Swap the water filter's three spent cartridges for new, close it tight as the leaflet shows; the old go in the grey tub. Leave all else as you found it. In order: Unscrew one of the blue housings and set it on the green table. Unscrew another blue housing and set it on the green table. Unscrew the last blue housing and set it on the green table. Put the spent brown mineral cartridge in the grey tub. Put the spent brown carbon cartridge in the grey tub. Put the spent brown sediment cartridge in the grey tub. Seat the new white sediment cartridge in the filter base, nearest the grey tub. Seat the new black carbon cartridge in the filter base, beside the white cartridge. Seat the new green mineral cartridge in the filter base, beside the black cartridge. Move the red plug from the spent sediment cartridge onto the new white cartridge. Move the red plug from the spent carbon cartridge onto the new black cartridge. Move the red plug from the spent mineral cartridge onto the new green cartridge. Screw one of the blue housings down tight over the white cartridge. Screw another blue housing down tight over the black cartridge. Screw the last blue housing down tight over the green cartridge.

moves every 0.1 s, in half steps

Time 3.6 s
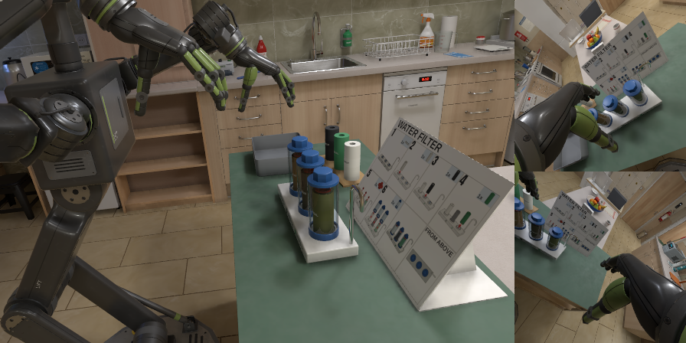C525 R468534381499600501600501507096t515488623i521606624m504606625r487607622l472604602e390523346 L502560464499600501400499492096t515512623i521394624m504394625r487393622l472396602e460524542

B523445439
B522448442
B520452446
B518458452
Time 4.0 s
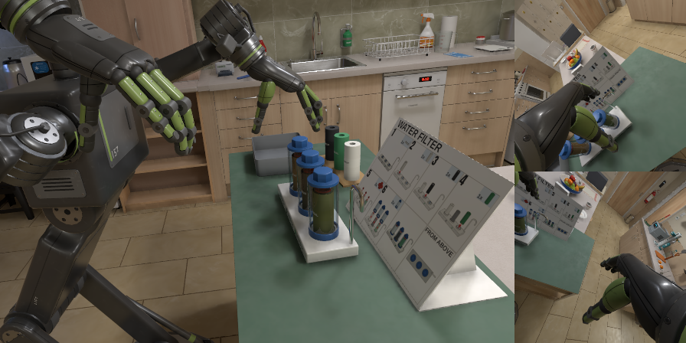C525 R461534346499600501599501490096t515488623i521606624m504606625r487607622l472604602e378523324 L509560422499600501400499509096t515512623i521394624m504394625r487393622l472396602e482524505

B516464460
B513471468
B510479476
B506487485
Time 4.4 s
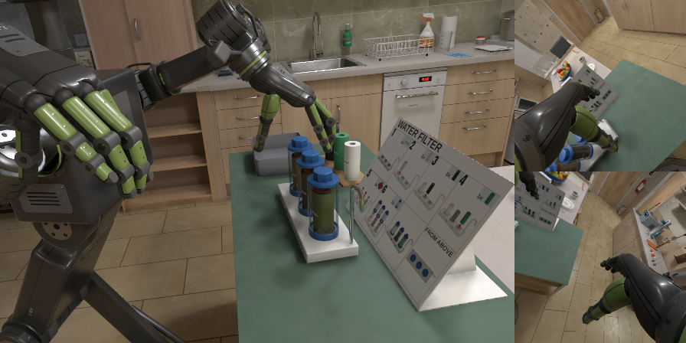C525 R455534328499600501598501481096t515488623i521606624m504606625r487607622l472604602e369523313 L510560399499600501402499518096t515512623i521394624m504394625r487393622l472396602e492524482

B502494494
hold
hold
hold
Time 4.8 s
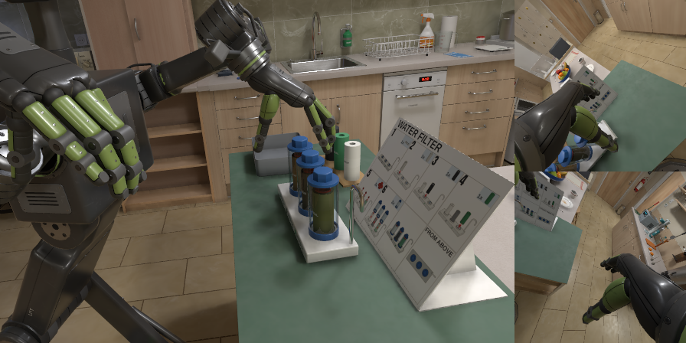C525 R455534328499600501598501481096t515488623i521606624m504606625r487607622l472604602e368522311 L509559399499600501402499519096t515512623i521394624m504394625r487393622l472396602e492524480

hold
hold
hold
hold
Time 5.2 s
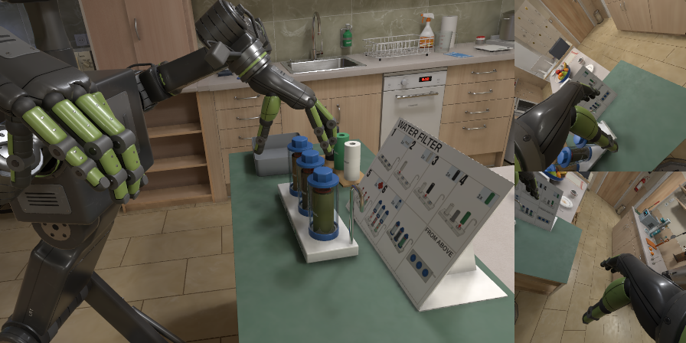C525 R455534327499600501598501480096t515488623i521606624m504606625r487607622l472604602e368523311 L510560398499600501402499519096t515512623i521394624m504394625r487393622l472396602e492524479

hold
hold
hold
Lr500502500
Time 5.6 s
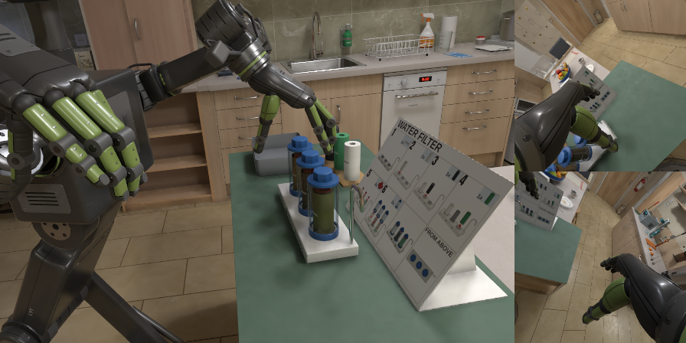C525 R455534327499600501598501481096t515488623i521606624m504606625r487607622l472604602e368523311 L510560398499600501402499519096t515512623i521394624m504394625r487393622l472396602e492524479

Li501500500m501500500r500520501l501508504
Li502500500r501552487l503537506
Lm502500500r502563457l507561486
Li502500500r502543447l506555457
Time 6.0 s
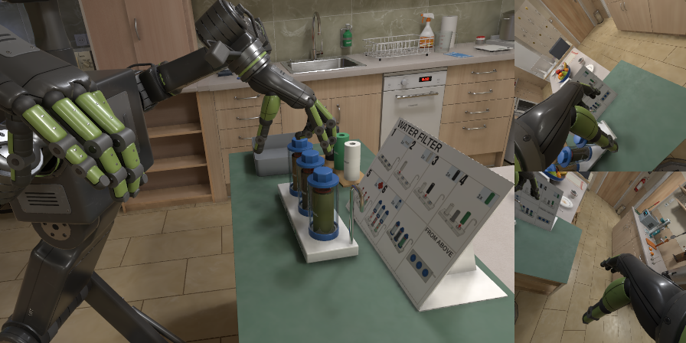C525 R455534327499600501598501481096t515488623i521606624m504606625r487607622l472604602e368523311 L510560398499600501402499519096t515512623i523394624m505394625r489455595l475447601e492524479

Lr502515460l505528453
Lr501502486l501504471
Lr500500498l500499491
L499498504t500495501i500507501m500506500r500500497l500499497
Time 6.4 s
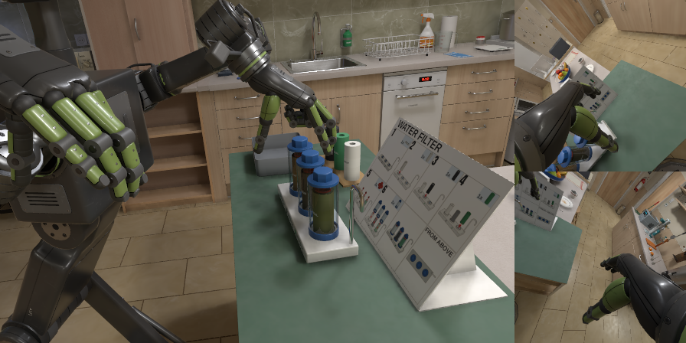C525 R455534327499600501598501481096t515488623i521606624m504606625r487607622l472604602e368523311 L510560398499600501402499519096t515512623i524395624m506394625r490460570l479461561e492524479

L500502514t500488501i500515501m500512500
L502504530500498500500t500488501i500514501m500512500l500500499
L503510557500494500500t500487500i500511500m500512500
L507514581500492500500t500488500i500504500m500512500
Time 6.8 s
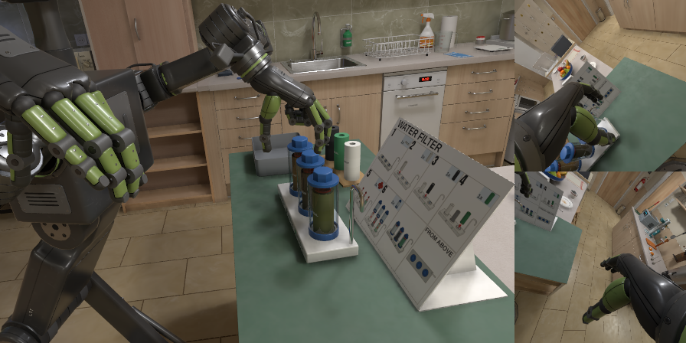C525 R455534327499600501598501481096t515488623i521606624m504606625r487607622l472604602e368523311 L511562407500600501401499516072t515497624i524411626m506409625r490460566l479461560e493525485

L510518600500492500500t500494500i500504500m500505500
L510522609500490500500t500495500i500504500m500505500e498520599
L510522612500490500500m500503500e489518599
L510522612500490500500t500496500i500501500m500502500e481518599
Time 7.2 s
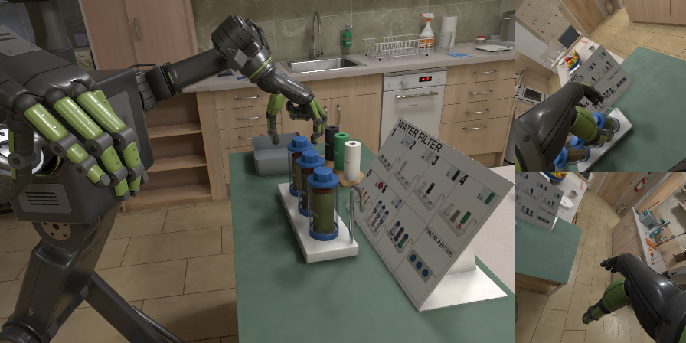C525 R455534327499600501598501481096t515488623i521606624m504606625r487607622l472604602e368523311 L513566427500600500400500510061t515491624i524415626m506415625r490460566l479461560e492530506

L512524610500490500500t500488499i500504500m500506499r500500497l500500498
L512524613501490501500t500496500i500502500m500502500r500500499l500500499
L512522613501490501500t500502500i500501500m501500500l500500501
L512522613500490500500r500500501l500500501
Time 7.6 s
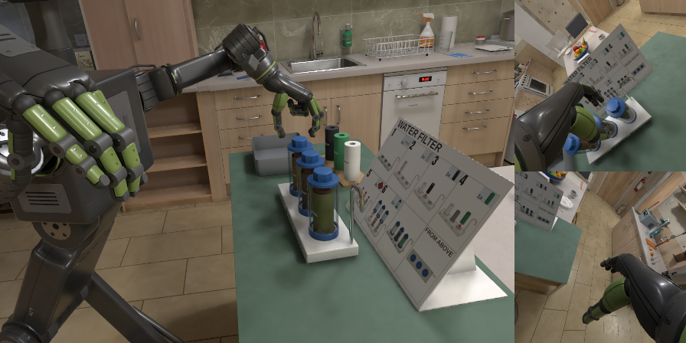C525 R455534327499600501598501481096t515488623i521606624m504606625r487607622l472604602e368523311 L516571452500600500400500502052t515485624i524418626m506418625r490460565l478461559e485536528

L512522610500490500500m500498500
L510522612500490500500e432522585
L512522610500490500500e427520579
L512522610500490500500e423522572
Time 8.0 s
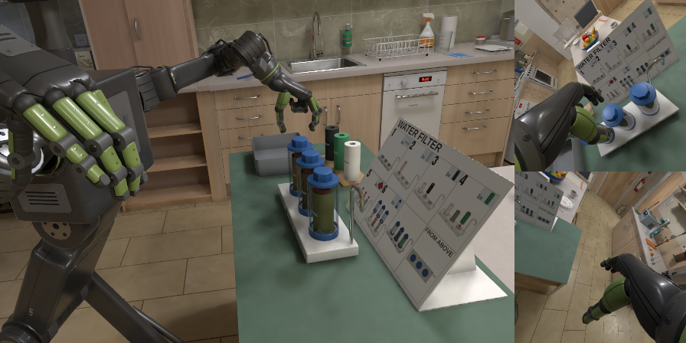C525 R455534327499600501598501481096t515488623i521606624m504606625r487607622l472604602e369523311 L519577479500600500400500494058t515489624i524417626m506416625r490460566l478461559e470541547

L512524610500490500500e420520564
L512522610501490499500
L510520600501490499500
L510516586500492500500
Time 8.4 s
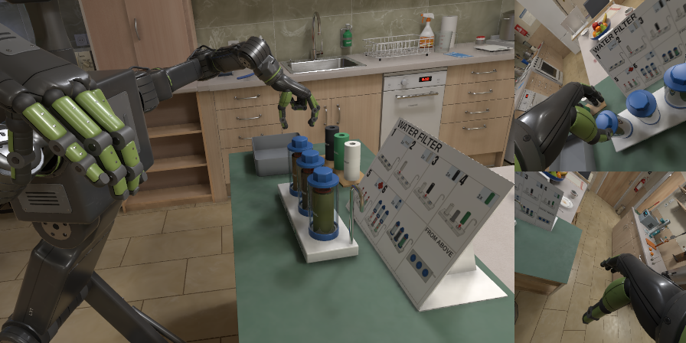C525 R455534328499600501598501481096t515488623i521606624m504606625r487607622l472604602e368523311 L521583502500600500401500486058t515489624i524417626m506416625r490460566l478461559e453546559

L507512561500494500500
L503506537
L501502516
hold
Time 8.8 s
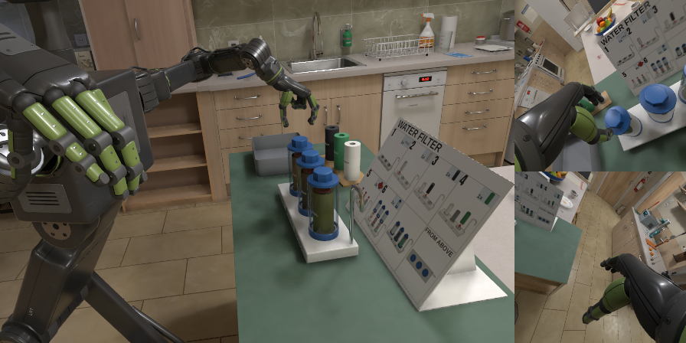C525 R455534328499600501598501481096t515488623i521606624m504606625r487607622l472604602e368523311 L522584509500600500401500485058t515489624i524417626m506416625r490460566l478461559e447547562

hold
hold
hold
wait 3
L497498500499518499500
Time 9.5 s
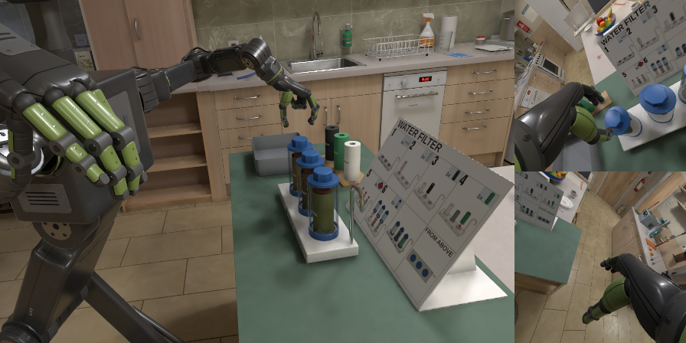C525 R455534327499600501598501480096t515488623i521606624m504606625r487607622l472604602e368523311 L522584509500600500401500487058t515489624i524417626m506416625r490460566l478461559e447547562

L497500500500538500500
L499502501500562500500
L501504501500580500500
L500506503500588497500
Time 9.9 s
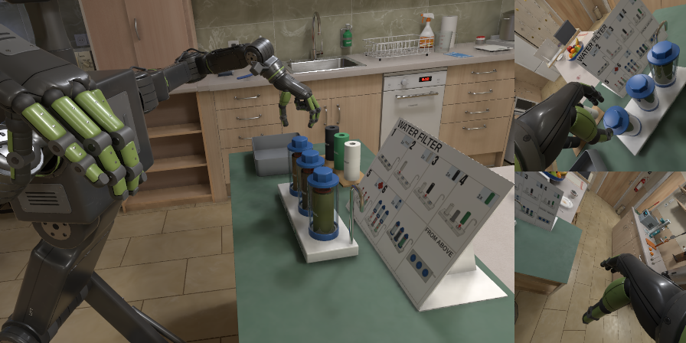C525 R455534328499600501598501480096t515488623i521606624m504606625r487607622l472604602e368523311 L522585509499600501407499536058t515489624i524417626m506416625r490460566l478461559e441548564

L500506500500590497500
L501504501499590499500
L501504501500592500500
L500506500501592499500
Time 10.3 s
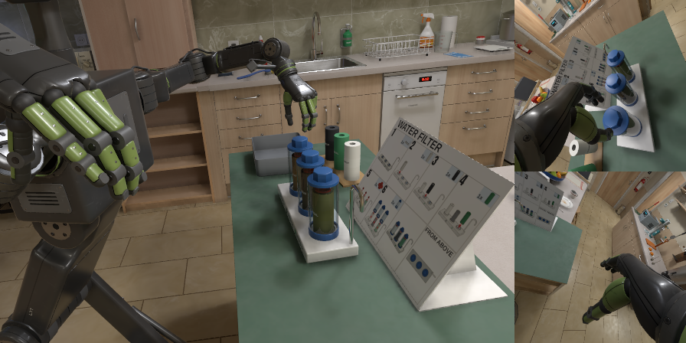C525 R455534328499600501598501480096t515488623i521606624m504606625r487607622l472604602e368523311 L522586509499600500444500583058t515489624i524417626m506416625r490460566l478461559e444548563

L500506497501592499500e558496473
L500506500500590500500
L500506500500590500500
Re501500501 L499508499501592499500e572498456
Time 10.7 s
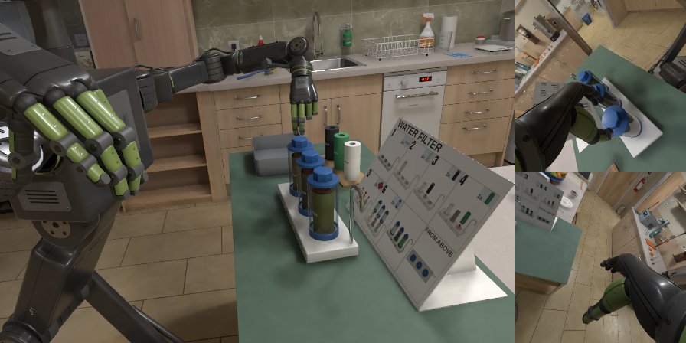C525 R455534328499600501598501481096t515488623i521606624m504606625r487607622l472604602e369523311 L522588509499600499518501598058t515489624i524417626m506416625r490460566l478461559e458548557

L499506499501592499500e569494450
L499508501501590499500
L499514501503590500500
L499522499504586499500
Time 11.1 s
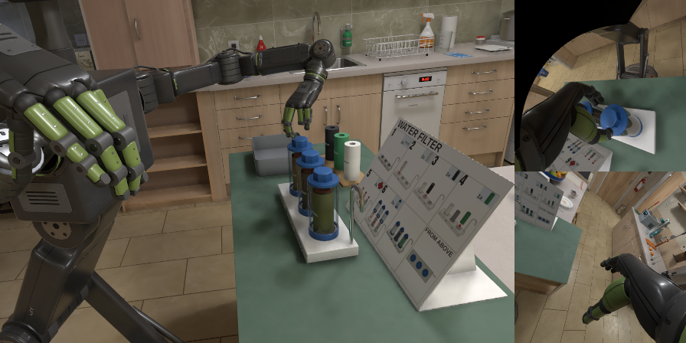C525 R455534328499600501598501481096t515488623i521606624m504606625r487607622l472604602e369523311 L522590509499600499570501571058t515489624i524417626m506416625r490460566l478461559e473548546

Re500500500 L499528499504582499500e541482456
L499522501503568500500e530466465
L499512501501548499500e517472477
L497508500501526499500e510486487
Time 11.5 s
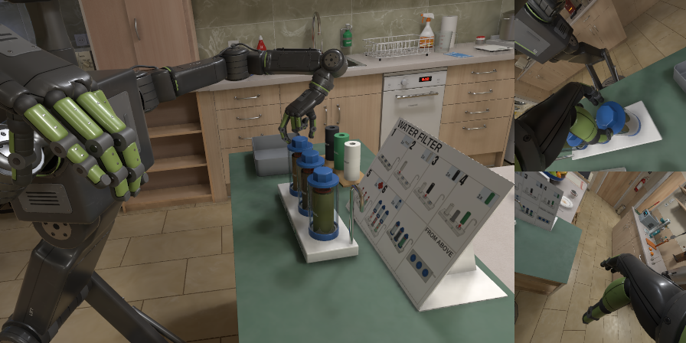C525 R455534327499600501598501480096t515488623i521606624m504606625r487607622l472604602e369523311 L522596508500600500597500526058t515489624i524417626m506416625r490460566l478461559e479544538

L497502503500510500500e501492496
hold
L499500501
hold
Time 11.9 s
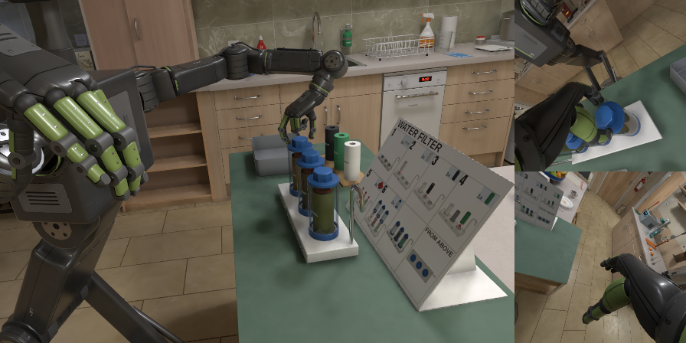C525 R455534327499600501598501481096t515488623i521606624m504606625r487607622l472604602e369523311 L522596509499600500597501524058t515489624i524417626m506416625r490460566l478461559e479543538

hold
hold
L497504500
L497508500
L499508501
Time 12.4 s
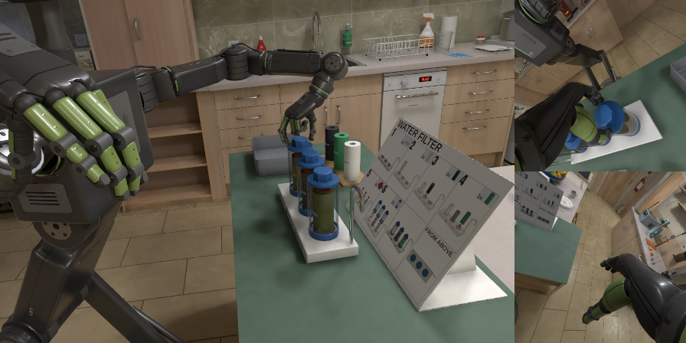C525 R455534327499600501598501480096t515488623i521606624m504606625r487607622l472604602e369523311 L522597509499600500597500524058t515489624i524417626m506416625r490460566l478461559e480543538

L499508501
L497508500
L497508500
L499508501
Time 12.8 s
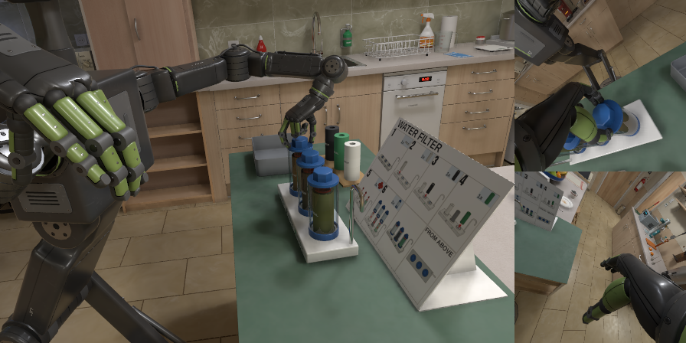C525 R455534327499600501598501480096t515488623i521606624m504606625r487607622l472604602e369523311 L522599509499600500597501524058t515489624i524417626m506416625r490460566l478461559e480544538

L499498501
Lm500500501
hold
hold
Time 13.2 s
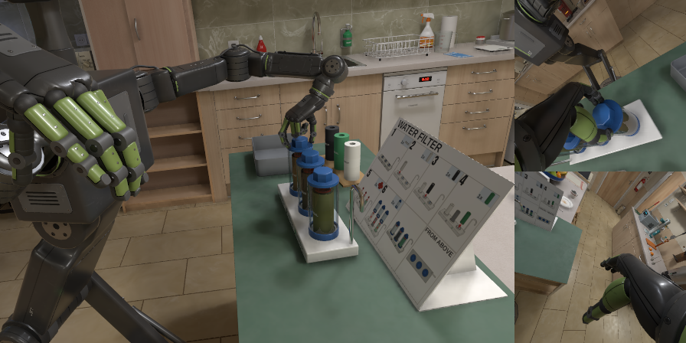C525 R455534327499600501598501481096t515488623i521606624m504606625r487607622l472604602e369523311 L522599509499600500597501524058t515490624i524417626m506416625r490460566l478461559e480544537

hold
Lm500501500
L499496501
L499492501
L499488501
hold
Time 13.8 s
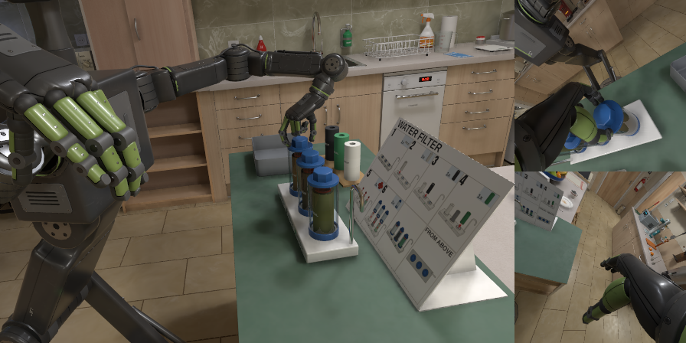C525 R455534327499600501598501481096t515488623i521606624m504606625r487607622l472604602e369523311 L522598509500600500597500524058t515490624i524417626m506417625r490460566l478461559e480544538

L497496500
hold
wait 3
L497498503
hold
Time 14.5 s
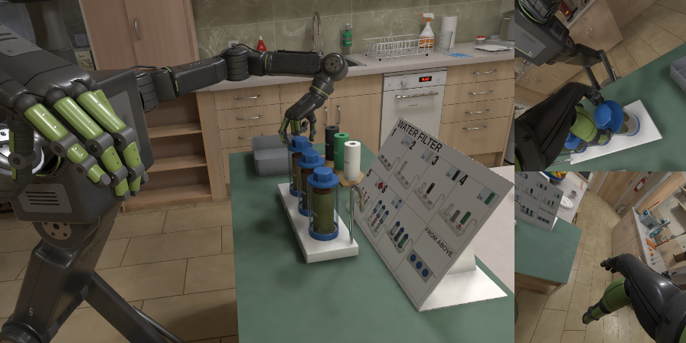C525 R455534327499600501598501481096t515488623i521606624m504606625r487607622l472604602e369523311 L522598509499600500597500524058t515490624i524417626m506417625r490460566l478461559e480544538

hold
Lt500498500i500501500m500501500
L497498503t500495500i500505500m500505500
L496498504500498497500t500495500
Lt500495500i500505500m500505500
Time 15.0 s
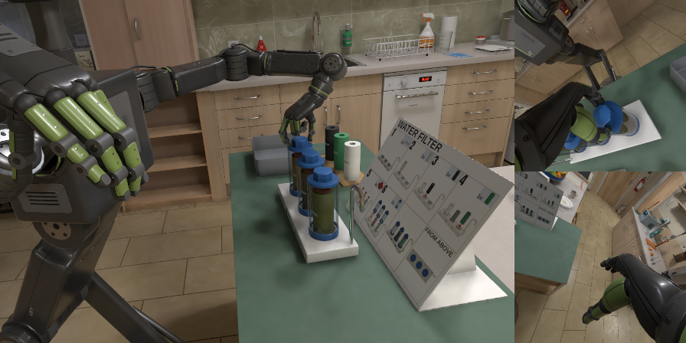C525 R455534327499600501598501481096t515488623i521606624m504606625r487607622l472604602e369523311 L522598509500600500597499524049t515485624i524421626m506421626r490460566l478461559e479544538

Lt500496500i500505500m500505500
Lt500496500i500506500m500505500
L499498501500498500500t500501500i500506500m500505500
Li500506500m500505500
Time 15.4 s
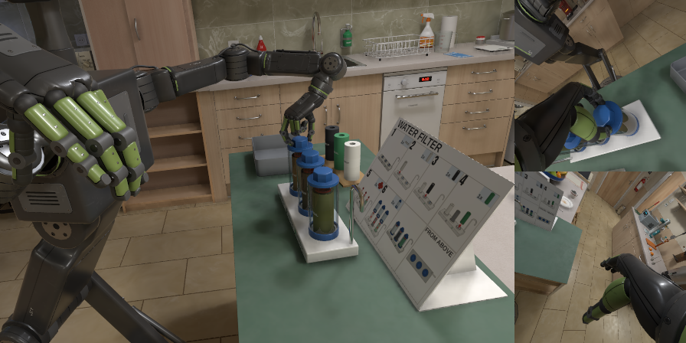C525 R455534327499600501598501481096t515488623i521606624m504606625r487607622l472604602e369523311 L522598509500600500597499525043t515484624i524427626m506426626r490460566l478461559e479544539

L497498500500494500500t500496499i500502499m500502499
L497498500500476500500t501486498i499506498m500506498r500499498l501500498
L499498501499452501500t502477495i499510497m500510496r500500497
L499498501499428501500t503475495i498512498m500511497l501499497
